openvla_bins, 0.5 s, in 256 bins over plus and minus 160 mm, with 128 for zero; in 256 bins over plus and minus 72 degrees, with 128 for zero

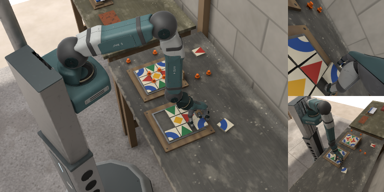R 256 116 1614, 17 82 54, 92 -33 22, 42, tips 15 8 124, 15 85 126, 6 44 67. Base. Camera 1340, -7 -66 -75

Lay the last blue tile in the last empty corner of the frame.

114 132 125 127 123 133 111 128 128 128 128 128 128 128 128 132 128 128 128
